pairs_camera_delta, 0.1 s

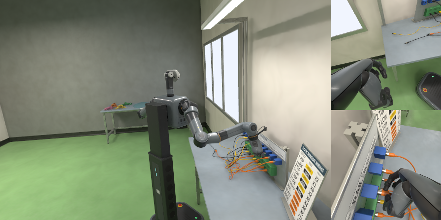R 683 313 1460, 52 61 60, -15 76 -64, 0, tips 13 36 107, 25 58 112, 6 45 63, -14 43 57. L 101 143 2345, -13 98 -15, -94 -17 -29, 13, tips 18 -26 108, 26 -67 108, 6 -44 75, -13 -41 67. Base. Camera 849, -9 -97 -22

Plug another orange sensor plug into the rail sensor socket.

R: position x=+0 y=+0 z=+1 rotation rx=-0.1 ry=-0.6 rz=-0.6 thumb thumb_x=+0 thumb_y=-1 thumb_z=+0 index index_x=+0 index_y=+1 index_z=+0 middle middle_x=+0 middle_y=+0 middle_z=+0 ring ring_x=+0 ring_y=+0 ring_z=+0 | L: position x=+1 y=+0 z=+1 rotation rx=-0.1 ry=+0.0 rz=+0.0 grip=+1 thumb thumb_x=+0 thumb_y=+0 thumb_z=+0 index index_x=+0 index_y=+0 index_z=+0 middle middle_x=+0 middle_y=+1 middle_z=-1 ring ring_x=+0 ring_y=+1 ring_z=-1 | base forward=+0 left=+0 turn_left=+0.1
